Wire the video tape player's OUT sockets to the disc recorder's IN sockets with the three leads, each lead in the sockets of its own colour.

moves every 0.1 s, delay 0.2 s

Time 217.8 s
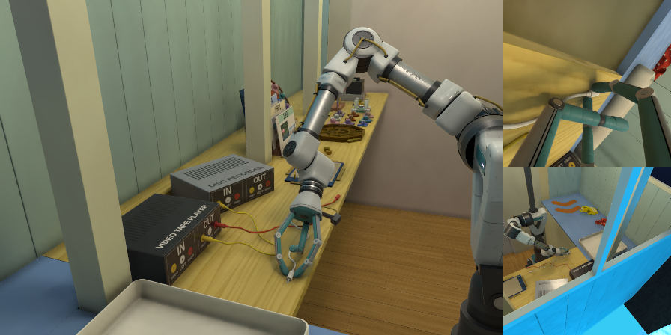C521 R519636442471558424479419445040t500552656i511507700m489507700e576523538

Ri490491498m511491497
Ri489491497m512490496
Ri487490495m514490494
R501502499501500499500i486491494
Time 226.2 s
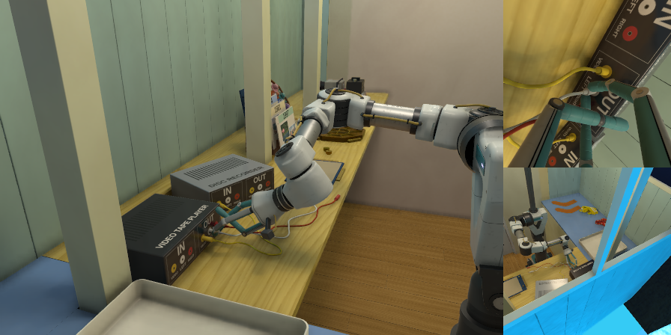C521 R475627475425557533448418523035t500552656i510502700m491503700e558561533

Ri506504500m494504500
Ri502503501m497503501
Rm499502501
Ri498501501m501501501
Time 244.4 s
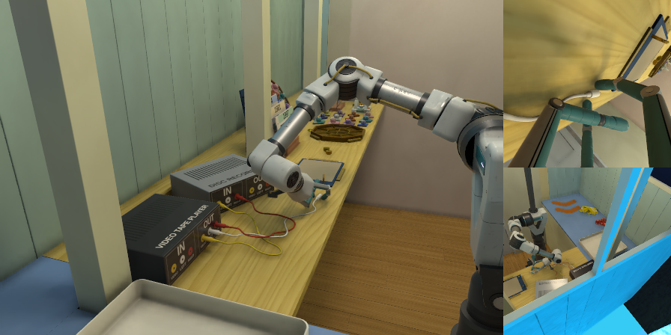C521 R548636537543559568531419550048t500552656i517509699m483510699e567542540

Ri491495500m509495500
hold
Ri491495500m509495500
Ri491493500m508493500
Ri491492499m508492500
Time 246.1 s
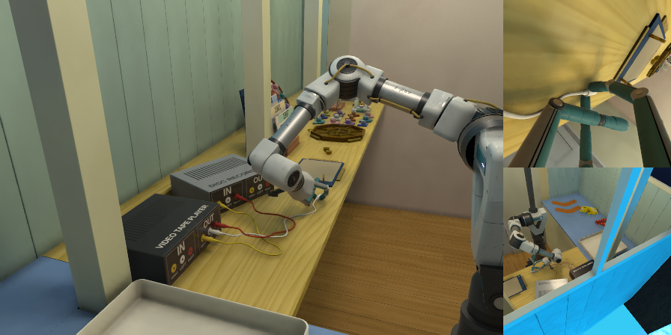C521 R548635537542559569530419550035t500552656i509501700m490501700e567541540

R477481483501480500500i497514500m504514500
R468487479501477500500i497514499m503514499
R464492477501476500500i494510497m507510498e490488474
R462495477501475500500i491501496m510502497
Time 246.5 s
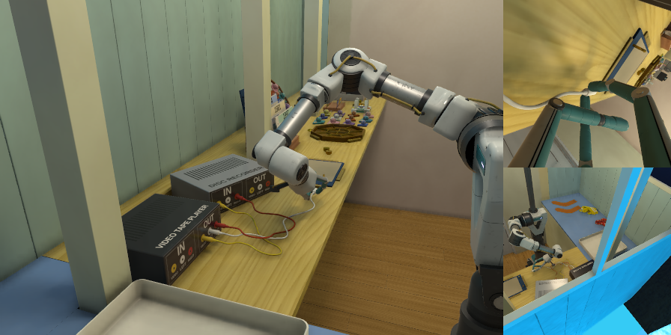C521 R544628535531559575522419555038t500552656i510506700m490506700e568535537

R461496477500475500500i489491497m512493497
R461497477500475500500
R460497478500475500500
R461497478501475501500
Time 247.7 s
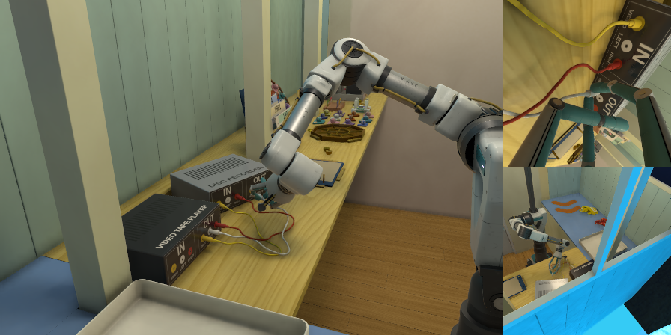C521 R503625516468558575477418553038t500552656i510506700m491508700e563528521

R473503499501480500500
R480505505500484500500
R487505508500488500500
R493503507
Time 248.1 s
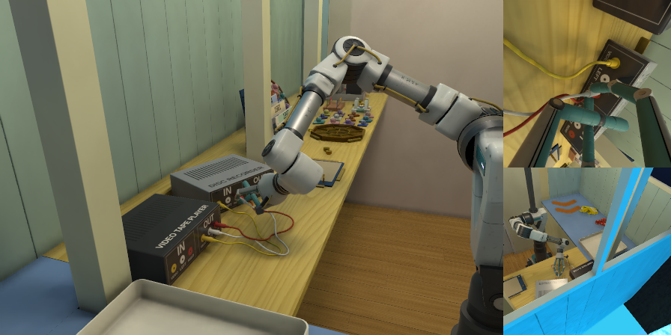C521 R491626512451557566465418545038t500552656i510506700m491508700e564527522

hold
hold
hold
hold
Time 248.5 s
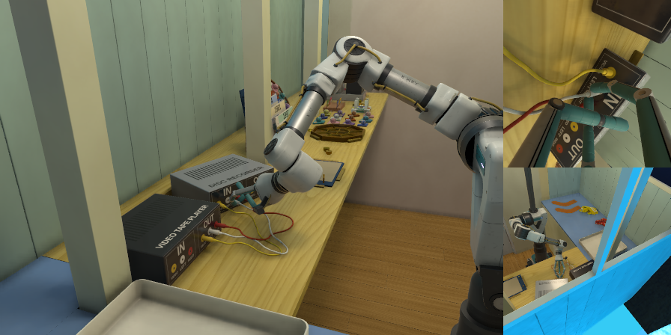C521 R487627514444557560461418541038t500552656i510506700m491508700e566527526

R499501499499502500500
R498503499499505500500
R497504500499505500500
R496502502
R495500504
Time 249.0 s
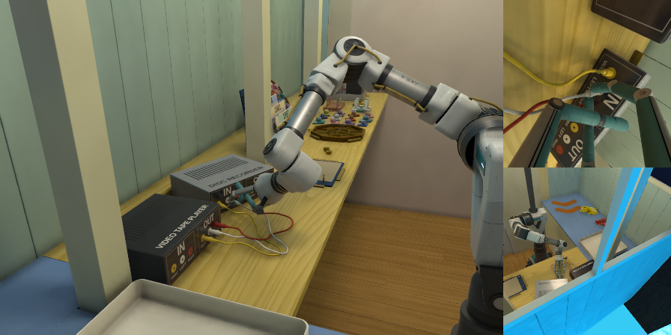C521 R486628514445557561462418543038t500552656i510506700m491508700e565528526

R495499506
R494499506
R493498507
R493498507i498500500m503497499
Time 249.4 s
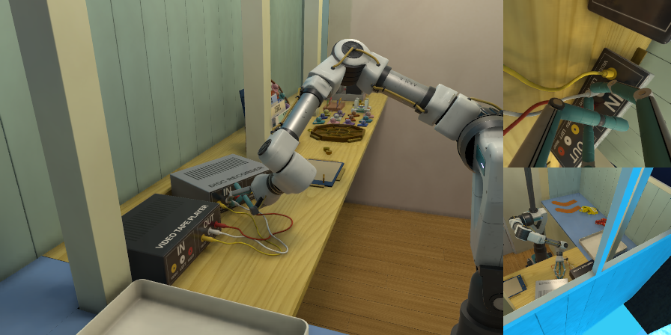C521 R485628516447558562463418544037t500552656i510505700m490507700e565529526

R494498507i497503501m505497499
R496498505i496506501m508497498
Ri497505501
Ri501500500m500501500
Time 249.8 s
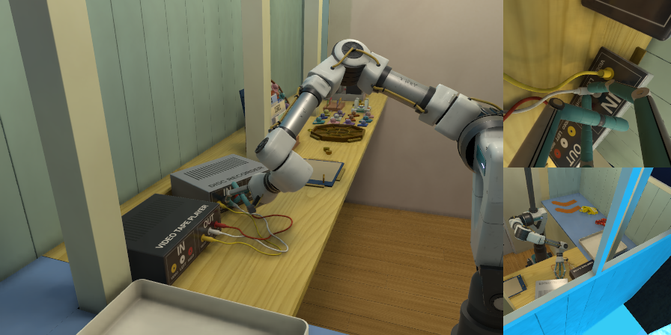C521 R483628518447558562463418544033t500552656i508504699m492504700e565530527

Ri501497499m497502501
hold
hold
Ri510505500m491505500
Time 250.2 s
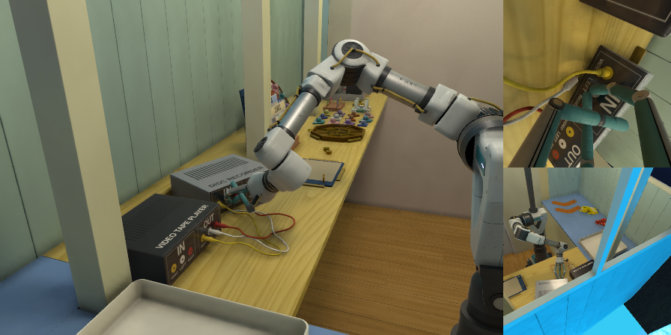C521 R483628518447558562463418544032t500552656i507506700m495503699e565530527

Rm491505500
Rm491505500
hold
Ri501500500m498501500
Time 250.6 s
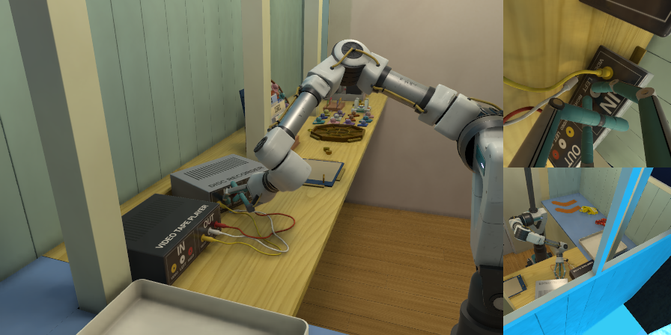C521 R483628518447558562463418544045t500552656i515509699m486508699e565530527

hold
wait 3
R504499496501499501500
R508500493502497502500
R514501489503495503500
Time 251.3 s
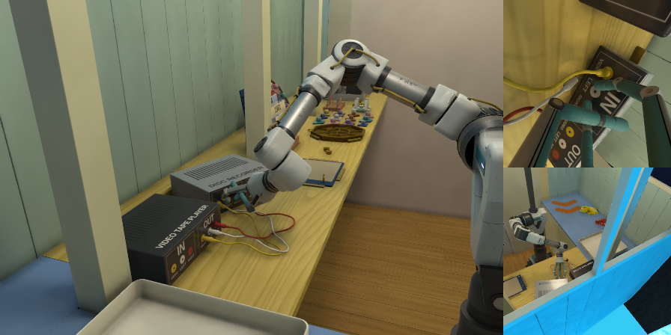C521 R483628518447558562463418544048t500552656i517510699m483510699e565530527

R516503487503494503500
R515507488503494502500
R510512491502495502500e496502494
R505514495e494507495
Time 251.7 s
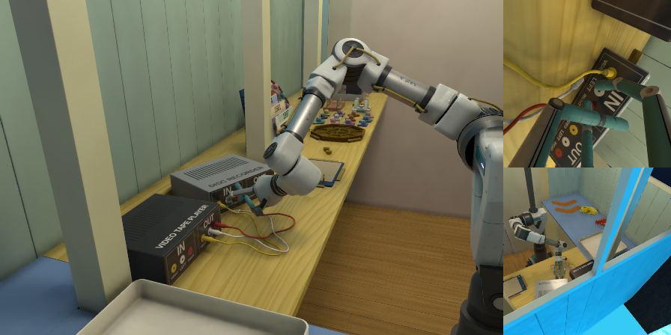C521 R486629515442555561463416540048t500552656i517510699m483510699e565529526

R502514498
R500511499
R500508500
hold
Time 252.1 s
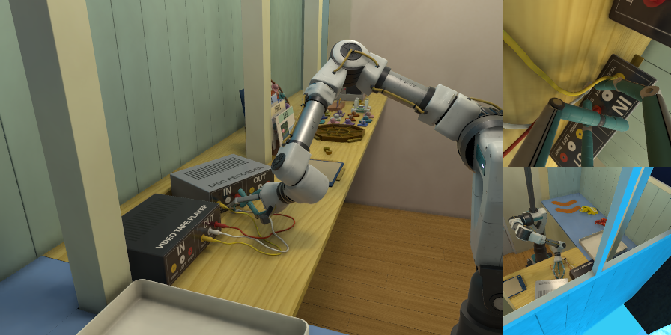C521 R488633514439553559463415538048t500552656i517510699m483511700e563530524

hold
hold
hold
R499502500501500501500
R499502500502500501500
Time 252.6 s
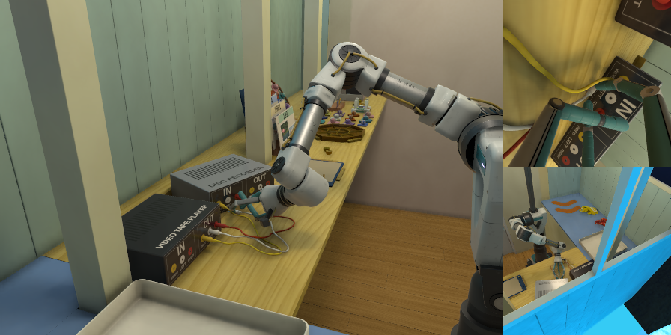C521 R487634514439553559463415538049t500552656i517510699m483512700e563531524

R498503500502500502500
R498503500502500502500
hold
hold
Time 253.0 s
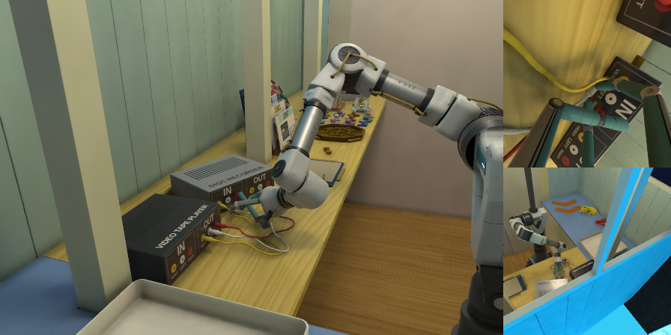C521 R487635514439551560464414536049t500552656i517510699m483512700e562532523

hold
Ri491494500m508493500
hold
Rm508493500
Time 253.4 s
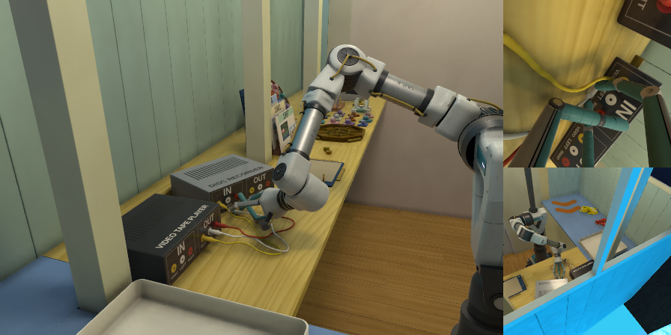C521 R487635514438550561465413535046t500552656i515509700m484511700e561533522

Ri496497500m505496500
Ri494497499m508494498
Ri491496498m511492497
Ri489495497m513491496
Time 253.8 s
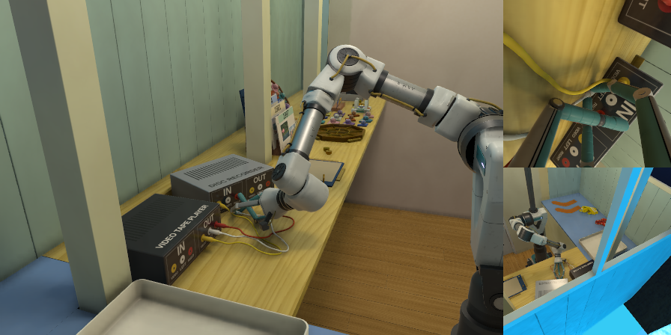C521 R487635515438550561465413535038t500552656i510505700m489507701e561533522

Ri486496495m514492495
Ri484496494m515493494
Ri483498494m515496494
hold
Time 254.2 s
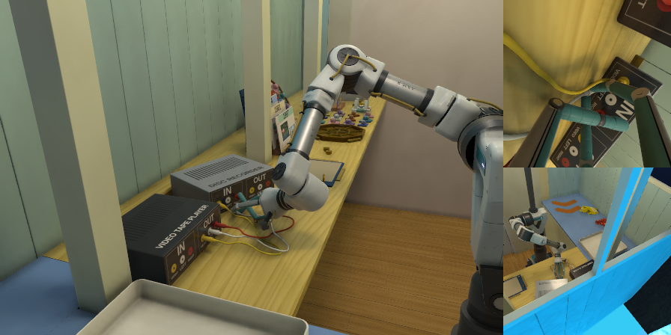C521 R486635515438550561465413535035t500552656i510503700m490503701e562533523

hold
R501497498
R502494498
R502489497500501500500
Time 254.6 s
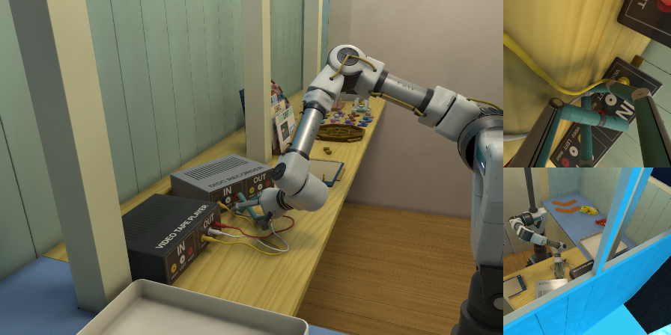C521 R486635515438550561465413535035t500552656i509504700m490503700e562533522

R502486496501502501500
R501483496502504502500
R499483497503505503500
R498485498503506503500
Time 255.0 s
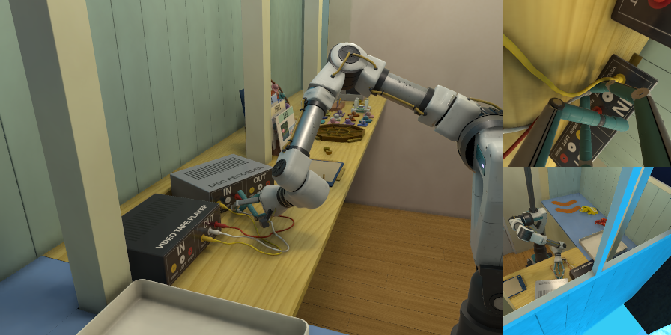C521 R487633514439550561465413536035t500552656i509504700m490502700e562531522

R498487499503506503500
R499491498
R500494498502503501500
hold
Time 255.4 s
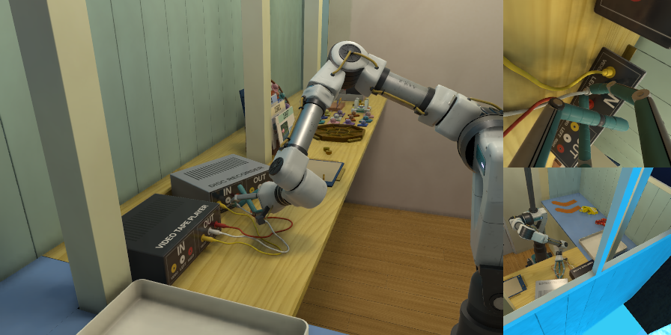C521 R486628514441546566470411535035t500552656i508506700m491499699e562530519

hold
hold
R501499500500496500500
R502500501500492500500
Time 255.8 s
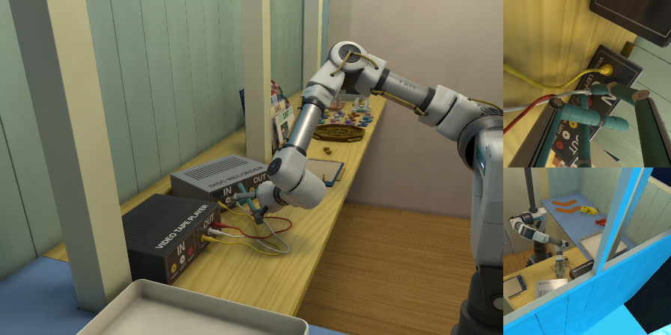C521 R486627514442545568471411534035t500552656i507507700m491498699e561530518

R502500503501488500500
R503500503501485501500
R503500503501485501500
R502499502500487501500
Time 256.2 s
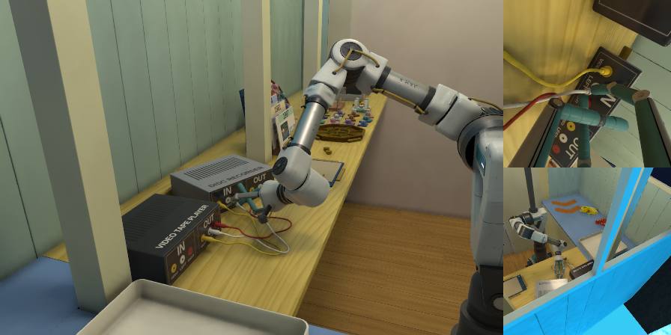C521 R486627515437545563468411532035t500552656i507508700m491498699e562529520

R502499501500491500500
hold
hold
hold
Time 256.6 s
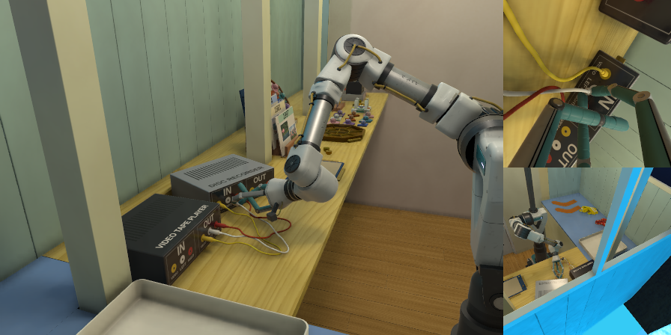C521 R486628515429544554465410527035t500552656i505510700m494495698e566526525

Ri509496502m491510504
Ri509497502m490510504
Rm491509504
hold
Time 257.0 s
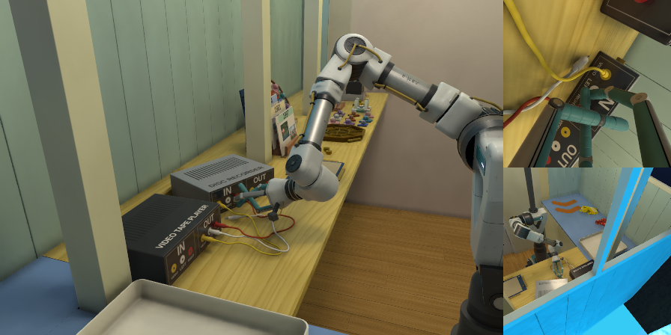C521 R486628515428544554465410527028t500552656i503507699m499498697e566526525

Ri502501500m497501500
Ri509505500m490505500
Ri510505500
hold
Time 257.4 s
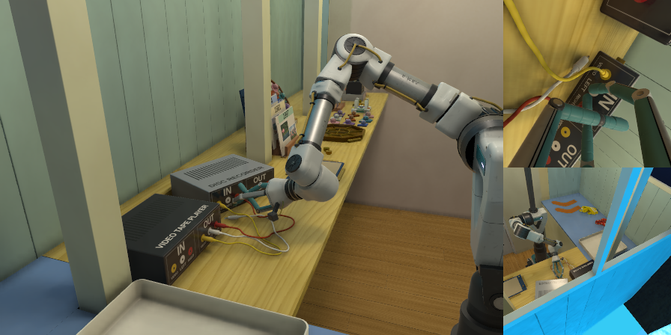C521 R486628515428544554465410527035t500552656i508505699m491505699e566526525

Ri503502500
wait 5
R502501498498501498500
R504504496496502495500
R506506494493503491500e506505517
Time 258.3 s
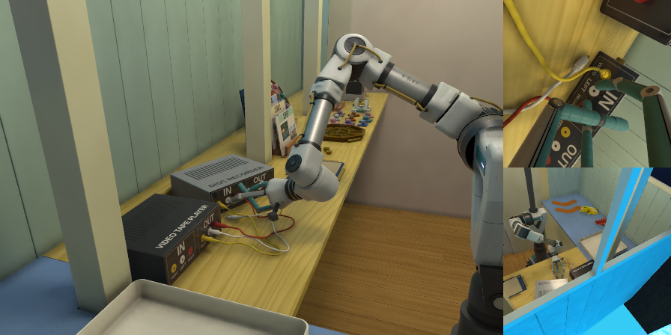C521 R486628515428544554465410527048t500552656i517510699m483510699e566526525

R507507493492503489500e507511524
R506507493492499489500e511509529
R505506493492494490500
R501504492494487492500
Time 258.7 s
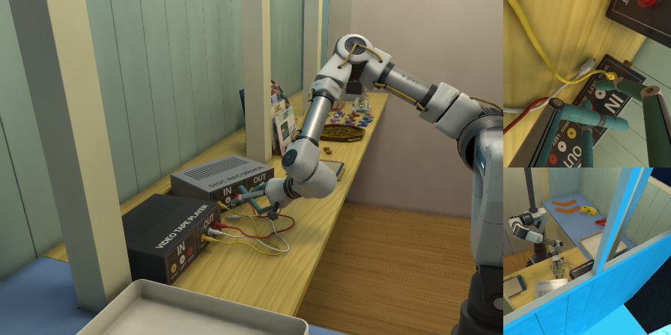C521 R488630514433552553459415532048t500552656i517510699m483510699e567527529

R499501492496482495500
R497500492498479497500
R496500493499478498500
R496502494499478498500e520507529
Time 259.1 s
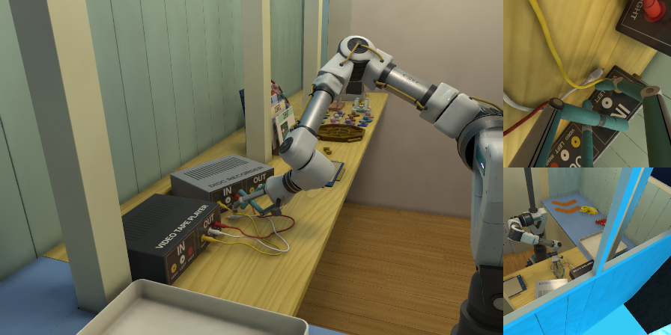C521 R489632511434562542448421534048t500552656i517510699m483510699e572528537

R496505495500480499500e520515535
R497507496500484499500e516518531
R498507497500488500500e511515522
R499505497500492500500e507507512
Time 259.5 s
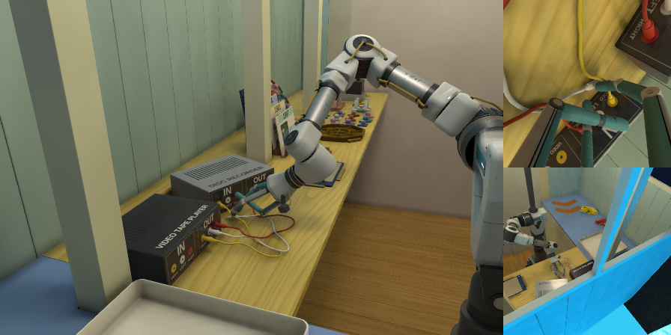C521 R487633509427564526440423521048t500552656i516511699m483510699e578528545

Re504503506
hold
hold
hold
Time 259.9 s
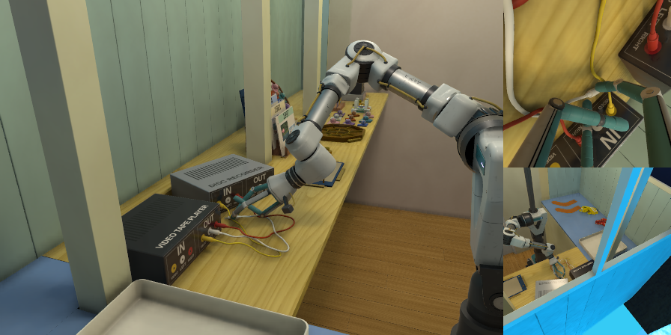C521 R486635508425564518438423515047t500552656i515511699m483510699e580531550

Ri494494500m508496500
hold
hold
Ri498497500m503498500
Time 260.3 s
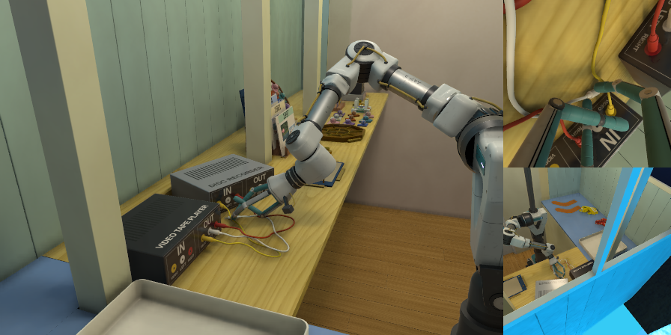C521 R486636508425564517438423515042t500552656i512509699m487508699e581531550

Ri498496500m505498499
Ri497494500m506497499
Ri496494499m508498498
Ri494494498m508498498
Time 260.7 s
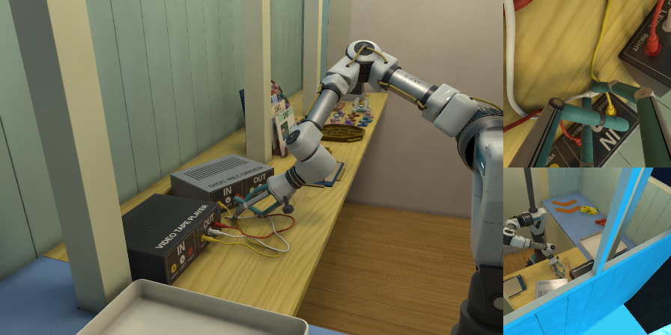C521 R486635508425564517438423515038t500552656i511505700m489505700e581531550

Ri493495497m509499497
Ri492496496
hold
hold
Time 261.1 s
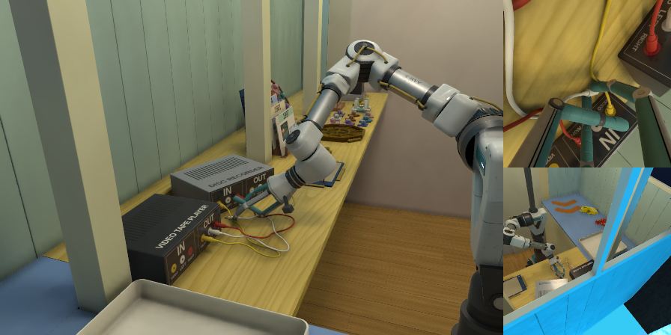C521 R486635508425564517438423515037t500552656i511505700m491505700e581531550

hold
R502498499500503500500
R503497500500507501500
R504495501500512501500
R504495501501516501500
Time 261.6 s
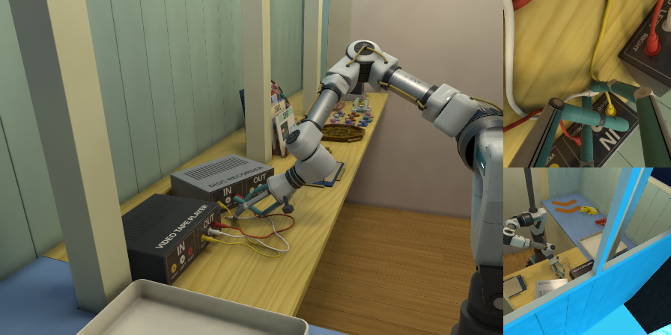C521 R486635508425564518438423515037t500552656i511505700m491505700e581531550

R503494502501520501500
R503495501501522501500
R502495502501523502500
R501494502501522502500
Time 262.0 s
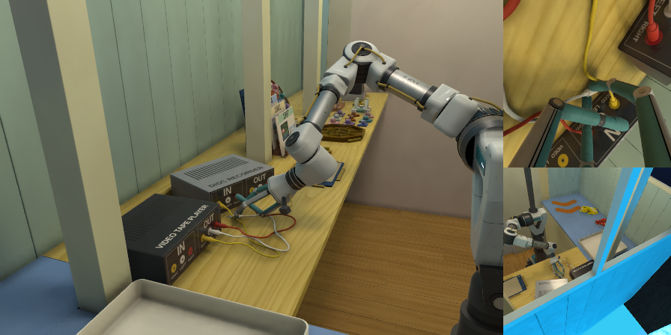C521 R487634509428563528441423524036t500552656i511503699m491505699e577532547

R499492503502522502500
R498490503502522502500
R495488504503519502500
R494487504503516502500
